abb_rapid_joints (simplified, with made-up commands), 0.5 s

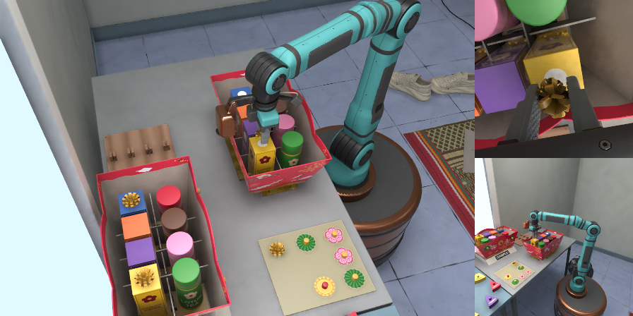R joints -5 -8 95 0 93 26, 570 48 201, 0 0 -100, 34 94 0, 28. Base. Camera 1160 734 1188, -38 -51 -77, -81 59 1
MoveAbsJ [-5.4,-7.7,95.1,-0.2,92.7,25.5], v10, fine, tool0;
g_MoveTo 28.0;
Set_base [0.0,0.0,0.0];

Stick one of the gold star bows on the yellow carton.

MoveAbsJ [-5.3,-8.1,97.1,0.2,90.8,25.4], v30, fine, tool0;
g_MoveTo 24.0;
Set_base [0.1,0.0,0.0];
